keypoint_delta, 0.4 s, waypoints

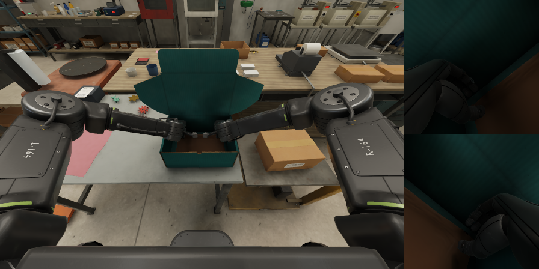R 77 531 449, 0 99 14, 0 -14 99, 25, tips 13 21 104, 18 58 105, 3 57 105, -11 58 102, -23 60 91. L -95 531 448, 0 99 14, 1 14 -99, 24, tips 12 -21 104, 17 -58 105, 3 -58 105, -10 -58 102, -23 -59 92. Base. Head 0 50. Camera 577, 0 77 64, 100 0 0

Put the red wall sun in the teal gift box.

R502353446500497478500507469t500500500i500500500m500500500r500499500l500499500 L500353446502497478502507470t500500500i500500500m500500499r500500500l500500500 B500500500
